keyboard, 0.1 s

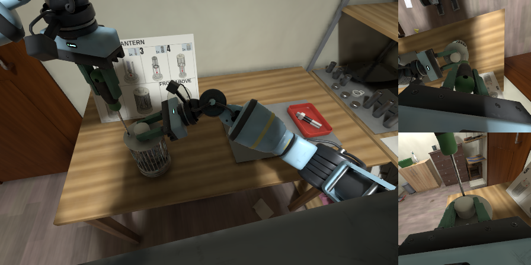R -158 391 313, -94 31 -17, -18 1 98, 40. L -195 247 307, -1 100 -1, -96 -1 28, 32. Base. Head -12 52. Camera 1337, 0 79 61, 100 0 0

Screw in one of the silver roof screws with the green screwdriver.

R> x39 L> r2 q2 x32
